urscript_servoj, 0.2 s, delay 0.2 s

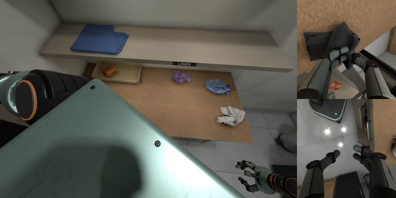R joints -18 45 121 47 -91 -3, 340 -342 988, 4 10 -99, 91 41 7, 32, tips 0 -25 145, 12 24 147, -12 24 146. L joints -52 61 93 97 -47 71, 146 423 860, -4 -46 -89, 11 -88 46, 0, tips 0 8 144, 12 -3 146, -12 -4 147. Torso joints 891. Base. Head 40 62. Camera 100 42 1633, 36 30 -88, 64 -77 0
servoj([-0.3082, 0.7800, 2.1163, 0.8181, -1.5925, -0.0438]) # right
rq_move(190) # right
set_thumb([0.000, -0.025, 0.145]) # right
set_index([0.012, 0.024, 0.147]) # right
set_middle([-0.012, 0.024, 0.146]) # right
servoj([-0.9109, 1.0724, 1.6219, 1.7010, -0.8256, 1.2357]) # left
rq_move(255) # left
set_thumb([0.000, 0.008, 0.144]) # left
set_index([0.012, -0.003, 0.146]) # left
set_middle([-0.012, -0.004, 0.147]) # left
set_torso([0.891])
set_base([0.000, 0.000, 0.0000])
set_head([0.6965, 1.0803])

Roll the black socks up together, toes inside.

servoj([-0.3093, 0.7820, 2.1167, 0.8198, -1.5908, -0.0428]) # right
set_middle([-0.012, 0.025, 0.147]) # right
servoj([-0.9026, 1.0119, 1.8709, 1.0644, -0.9200, 1.8203]) # left
set_thumb([0.000, -0.013, 0.132]) # left
set_index([0.012, 0.013, 0.136]) # left
set_middle([-0.012, 0.015, 0.136]) # left
set_base([0.000, 0.000, -0.0003])
